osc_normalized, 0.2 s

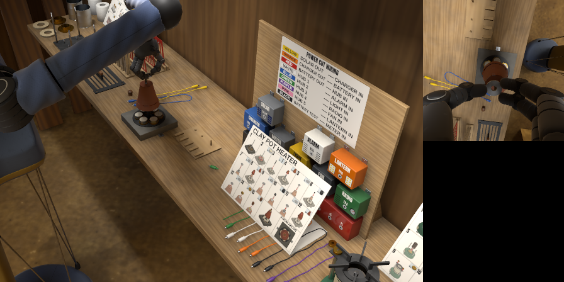R 743 135 276, 1 0 -100, -100 -7 -1, 21, tips 0 -23 159, 15 20 160, -15 20 160. Base. Camera -129 -1568 1439, 45 63 -63, 82 -57 1

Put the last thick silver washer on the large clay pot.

[-0.027, 0.065, -0.003, -0.003, -0.001, -0.087, 0.92, 0.000, 0.000, 0.000, 0.000, 0.000, 0.000, 0.000, 0.000, 0.000, 0.000, 0.000, 0.000]
